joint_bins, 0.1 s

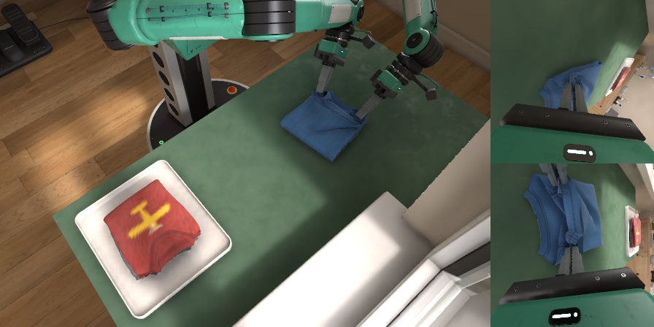R joints 111 -21 -117 88 -78 104 91, 460 92 43, 30 -67 -68, 3 -71 71, 2. L joints 84 45 -90 95 125 -59 -143, 592 99 45, -13 -71 -69, 3 -70 71, 5. Torso joints 470. Base. Camera 834 -524 846, -38 32 -87, 69 72 -3

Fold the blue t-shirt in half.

128 128 128 128 128 128 128 38 128 128 128 128 128 128 128 32 128 128 128 128
